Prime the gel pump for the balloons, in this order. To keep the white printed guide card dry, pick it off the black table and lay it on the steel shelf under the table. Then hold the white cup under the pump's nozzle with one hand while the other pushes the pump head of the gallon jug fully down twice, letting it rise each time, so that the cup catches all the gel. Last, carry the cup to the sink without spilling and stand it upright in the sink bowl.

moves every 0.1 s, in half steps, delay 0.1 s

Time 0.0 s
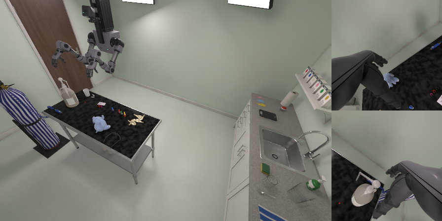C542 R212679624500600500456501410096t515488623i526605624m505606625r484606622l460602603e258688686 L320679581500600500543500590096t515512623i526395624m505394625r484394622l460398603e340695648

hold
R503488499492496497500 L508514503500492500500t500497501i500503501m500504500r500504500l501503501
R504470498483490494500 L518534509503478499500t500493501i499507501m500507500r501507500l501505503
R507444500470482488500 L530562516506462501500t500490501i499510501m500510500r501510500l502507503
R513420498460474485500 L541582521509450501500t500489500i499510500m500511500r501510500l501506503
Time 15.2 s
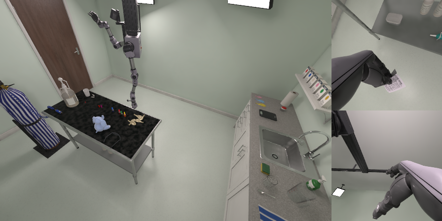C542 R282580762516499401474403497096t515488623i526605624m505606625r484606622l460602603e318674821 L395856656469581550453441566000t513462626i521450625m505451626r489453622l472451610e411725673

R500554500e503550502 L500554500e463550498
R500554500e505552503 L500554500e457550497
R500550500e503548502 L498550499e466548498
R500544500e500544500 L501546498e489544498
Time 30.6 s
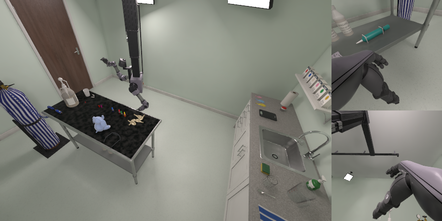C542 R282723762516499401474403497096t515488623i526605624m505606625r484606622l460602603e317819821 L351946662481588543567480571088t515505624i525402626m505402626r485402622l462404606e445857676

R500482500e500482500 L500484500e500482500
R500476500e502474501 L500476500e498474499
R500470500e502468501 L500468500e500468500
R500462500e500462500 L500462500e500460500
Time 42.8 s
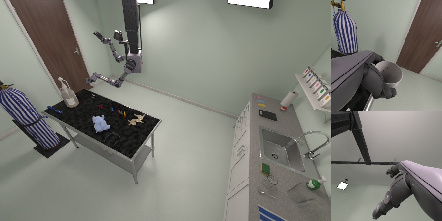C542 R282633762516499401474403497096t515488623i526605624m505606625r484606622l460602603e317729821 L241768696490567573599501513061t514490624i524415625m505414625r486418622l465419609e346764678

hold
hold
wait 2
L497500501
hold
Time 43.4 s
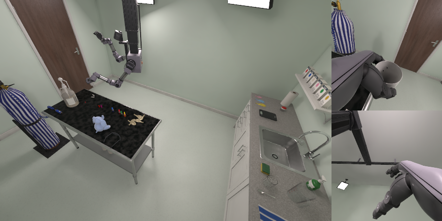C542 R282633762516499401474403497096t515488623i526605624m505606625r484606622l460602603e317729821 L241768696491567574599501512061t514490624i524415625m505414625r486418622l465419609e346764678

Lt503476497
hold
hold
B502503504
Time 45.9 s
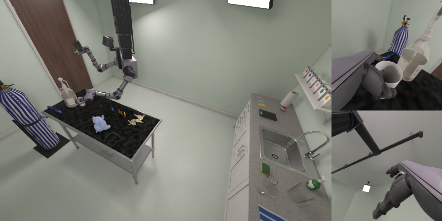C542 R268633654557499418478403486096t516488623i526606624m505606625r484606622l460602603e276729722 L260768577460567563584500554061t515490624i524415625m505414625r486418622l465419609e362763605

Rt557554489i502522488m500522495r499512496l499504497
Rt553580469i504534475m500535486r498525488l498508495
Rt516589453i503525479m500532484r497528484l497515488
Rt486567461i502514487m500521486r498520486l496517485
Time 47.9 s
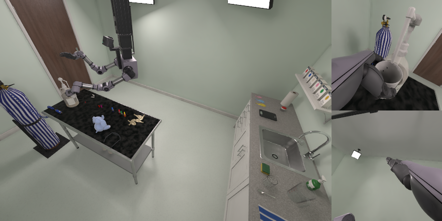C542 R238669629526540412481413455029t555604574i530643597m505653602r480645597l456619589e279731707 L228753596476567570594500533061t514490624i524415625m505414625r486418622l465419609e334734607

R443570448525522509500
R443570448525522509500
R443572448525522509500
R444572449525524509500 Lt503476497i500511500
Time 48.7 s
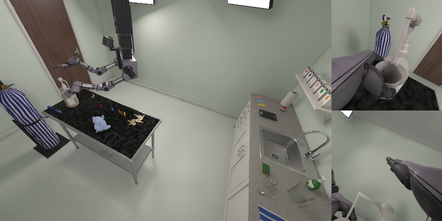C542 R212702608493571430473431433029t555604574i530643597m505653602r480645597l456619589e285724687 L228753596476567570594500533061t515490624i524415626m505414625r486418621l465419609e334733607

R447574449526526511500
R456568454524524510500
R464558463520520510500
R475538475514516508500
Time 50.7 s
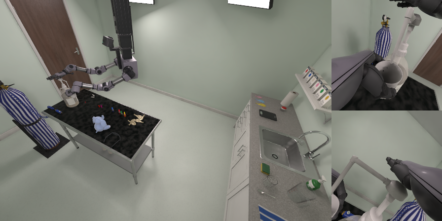C542 R201724598475582448464443426029t555604574i530643597m505653602r480645597l456619589e289718678 L228753596476567570594500533061t515490624i524415626m505414625r486418621l465419609e334734608

R500536500
R502542501
R502546501
R505562503
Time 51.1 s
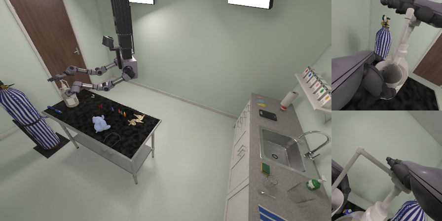C542 R200728598475582448464442427029t555604574i530643597m505653602r480645597l456619589e289720678 L228752596476567570594500533061t515490624i524415626m505414625r486418621l465419609e334733608

R507574504
R507582504 L504502500
R507586504t501499500
R507582504 Lt503476497i500512499r500503500
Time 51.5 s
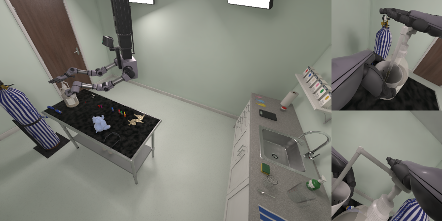C542 R201734598475582449464443426028t555605574i530643597m505653602r480645597l456619589e290723679 L228752596476567570594500533061t515490624i524415626m505414625r486418621l465419609e334734608

R509576505t502499501
R509570505t502499501
R510564504
Rt502499501
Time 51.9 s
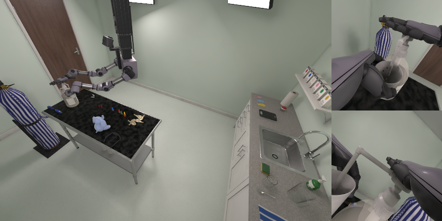C542 R201739598475583449463444426029t555604574i530643597m505653602r480645597l456619589e290724679 L228752596476567570594500533061t515490624i524415625m505414625r486418621l465419609e334734608

hold
hold
Rt502498501
Rt501499501 L505502503
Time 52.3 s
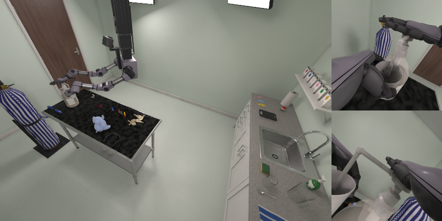C542 R200739598475583449463444426029t557604574i530643597m505653602r480645597l456619589e291725679 L228752596476567570594500533061t515490624i524415625m505414625r486418621l465419609e334734608

Rt500499501
R510554504
R509542505t499499501
R508528503
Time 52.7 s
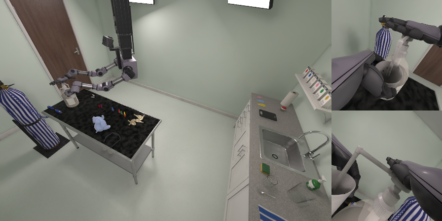C542 R200739598476583450462444426029t554604574i530643597m505653602r480645597l456619589e290724679 L228752596476567570594500533061t515490624i524415625m505414625r486418621l465419609e334734608

R506508501t502499501
R506490501
R504478500 Lt501476497i500511500r500503500
R502470501
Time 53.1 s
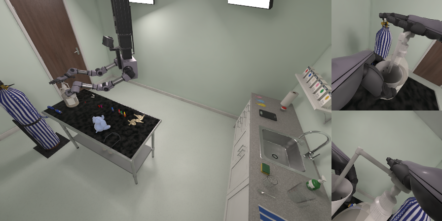C542 R201734598476583450463444426029t555604575i530643597m505653602r480645597l456620589e290722678 L228752596476567570594500533061t515490624i524415625m505414625r486418621l465419609e334734608

R500464500t502499500
R500464500 Li500512499r500503500
R500468500
R501478498
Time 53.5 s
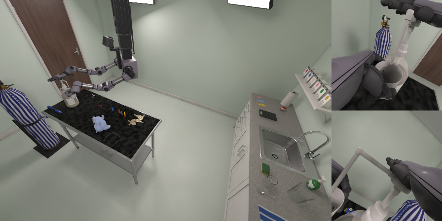C542 R201726598476583449464444426030t556603575i530643597m505653602r480645597l456620589e289719678 L228752596476567570594500533061t515490624i524415625m505414625r486418622l465419609e334734608

R499486497 Lt502476497i500511500r499503500
R498500499t499501499 Li500511500r499503500
R500518500 Li500511500r499504500
R502536501 Li500512499r499504500
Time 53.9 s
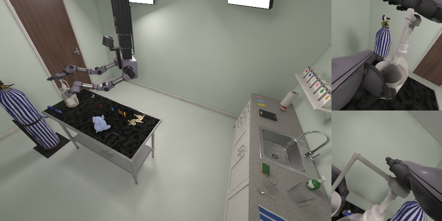C542 R200726598475582448464443426029t556604574i530643597m505653602r480645597l456620589e289719678 L228752596476567570594500533061t515490624i524415626m505414625r486418622l465419609e334734608

R502542501
R502550504t499500500
R505566503 Li500511500r499503499
R505576503t499500501 Li500511500r499503499
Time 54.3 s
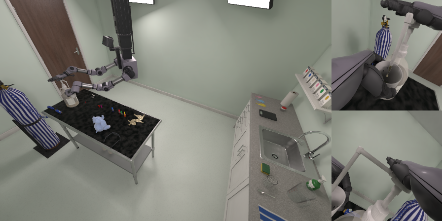C542 R200730598475582448464442427028t554605573i530643597m505653602r480645597l456620589e290721678 L228752596476567570594500533061t515490624i524415625m505414625r486418622l465419609e334733608

R507584504t499500501 Li500511500r499503499
R507584504 Li500512499r499503500
R507580504t500499501 Li500512499r499503500
R506572506t501499502 Li500512499r499503500
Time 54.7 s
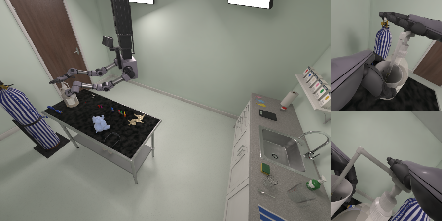C542 R201736598475582449463443426028t553605574i530643597m505653602r480645597l456620588e290724679 L228752596476567570594500533061t515490624i524415626m505414625r486418621l465419609e334734608

R507566504 Li500511499r499503500
R507560504 Li500511500r499503500
Rt500499501 Li500511500r499503500
R504556505t501499501 Li500511500r499503500
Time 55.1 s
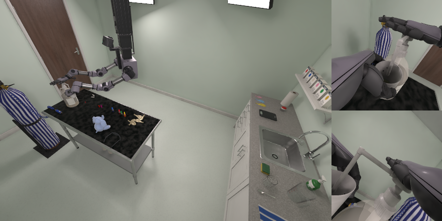C542 R201739598475582449463443426029t556604574i530643597m505653602r480645597l456620588e291725679 L228752596476567570594500533061t515490624i524415626m505414625r486418621l465419609e334734608

Rt500499501 Li500512499r499503500
Li500512499r499503500
R507550504t499500501 Li500512499r499503500
R507538504 Li500511500r499503500
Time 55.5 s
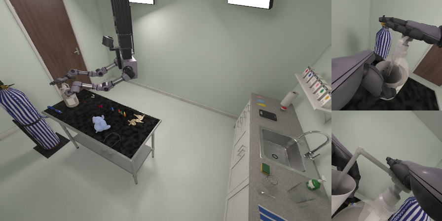C542 R201739598476582449463443426029t555604574i530643597m505653602r480645597l456620588e291725679 L228752596476567570594500533060t515490624i524415625m505414625r486418622l465419609e334734608

R505520503 Li500511500r499503500
R501496503 Li500511500r499503500
R499474502 Li500512499r499503500
R499460502 Li500512499r499503500
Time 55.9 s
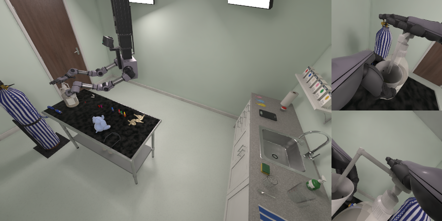C542 R201734598476583449463444426029t557603575i530643597m505653602r480645597l456620588e290723679 L228752596476567570594500533061t515490624i524415626m505414625r486418622l465419609e334734608

R497452501 Li500512499r499504500
R497446501 Li500511500r499504500
R498444499 Li500511500r499503500
R498450499 Li500511500r499503499
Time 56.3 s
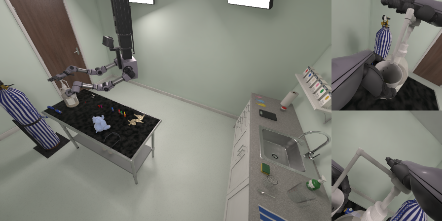C542 R201724598475582449464443426030t556603575i530643597m505653602r480645597l456620588e289718678 L228752596476567570594500533061t515490624i524415626m505414625r486418622l465419609e334734608

R498466499t499501499 Li500512499r499503499
R498482499 Li500512499r499503500
Rt500500499 Li500512499r499503500
Rt501500500 Li500511499r499503500
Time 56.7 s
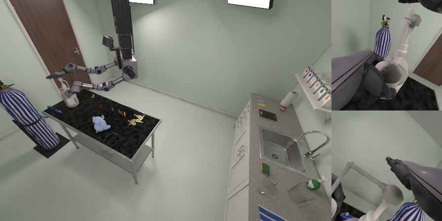C542 R201719598475582448464443426029t555604574i530643597m505653602r480645597l456620588e288715678 L228752596476567570594500533060t515490624i524415625m505414625r486418622l465419609e334734608

Rt500499500l500502497 Li500511500r499503500
Rt500500501 Li500511500r499503500
Rt499500500 Li500511500r499503500
R501496506 L507502497i500511499r499503500
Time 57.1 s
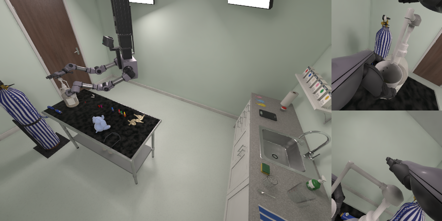C542 R201719598475582448464443426029t556604575i530643597m505653602r480645597l456620588e288715677 L228752596476567570594500533061t515490624i524415626m505414625r486418622l465419609e334734608

R506486525497502498500 L527508491i500512499r499503500
R511478547494504494500 L552516485500502500500i500512499r499503500
R520484574493508493500 L576520484500504500500i500511500r499504500
R525496588490510494500 L589518485i500511500r499504500
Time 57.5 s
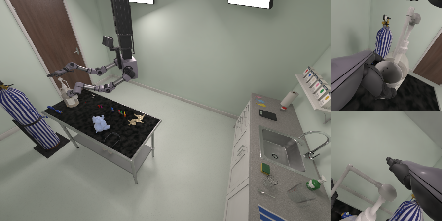C542 R203715606475581446460441429029t555604574i530643597m505653602r480645597l456620588e289724681 L237755593476567570595500532060t515490624i524415625m505414625r486418622l465419609e340743607

R529516598489510495500 L600516487i500511500r499504499
R530530596490510496500 L602516490500504500500i500511499r499503499
R532538593491512499500 L600512494i500511499r499503499
R535542588494512499500 L600510494i500511499r499503500
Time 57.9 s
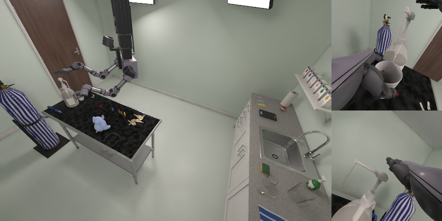C542 R209720626472577443454437438029t555604574i530643597m505653602r480645597l456620588e294744692 L258758591477567570595501531060t515490624i524415625m505414625r486418621l465419609e354758607

R536550586497512498500 L602510495i500511500r499503500
R537554584498512499500 L604510496i500511500r499503500
R538556580501514498500 L603508498i500511500r499503500
R539554578502514497500 L602508499i500511499r499503500
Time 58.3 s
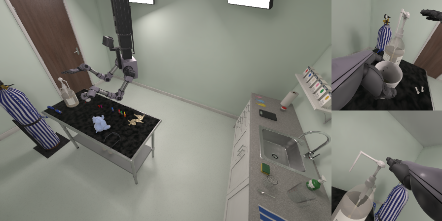C542 R216730643467576444448436443029t555604574i530643597m505653602r480645597l456620588e303759704 L279760590477567570595501531061t515490624i524415626m505414625r486418621l465419609e371768604

R540556579502514497500 L603508500503500499500i500512499r499503500
R540556579504512498500 L596508501i500511499r499503500
R542556580504512498500 L582506501i501511500r499503500
R540552572504512498500 L556504501i501511500r499503500
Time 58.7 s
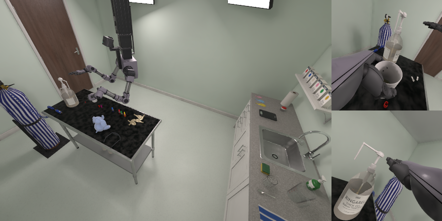C542 R225741659463578449442438447029t555604574i530643597m505653602r480645597l456620588e313770720 L298761590477567570595500531060t515490624i524415625m505414625r486418621l465419609e394773597

R534542559504510498500 L527502502i501511500r499503500
R522528540504508498500 Li501511499r499503500
R509514520 L498498499500500500500i501511499r499503500
Li501511499r499503500
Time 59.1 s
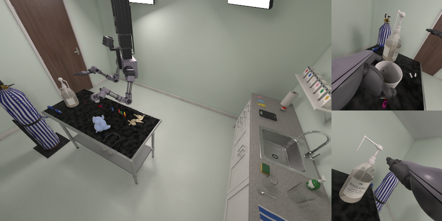C542 R230747668461579453438440450029t555604574i530643597m505653602r480645597l456620588e321774730 L301761591477567571595500531060t515490624i524415625m505414625r486418622l465419609e399773595

Li501511500r499503500
Li501511500r499503500
Li501511500r499504500
Li501511500r499504500
